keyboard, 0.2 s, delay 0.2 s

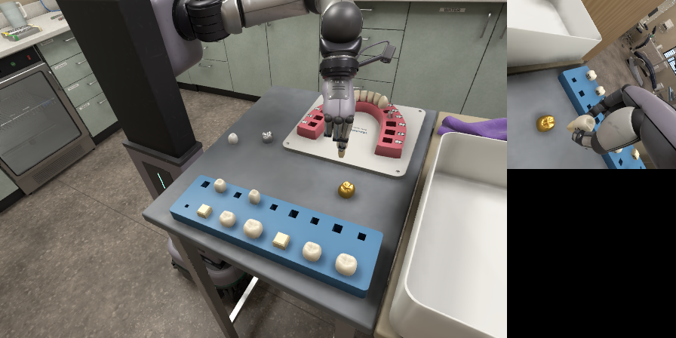R 119 353 440, 0 100 0, -22 0 -97, 9, tips 13 23 104, 13 53 105, 5 37 53, -8 35 48. Base. Camera 477, -9 67 74, 99 13 0

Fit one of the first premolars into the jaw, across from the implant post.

> d11 w47 q8 x9
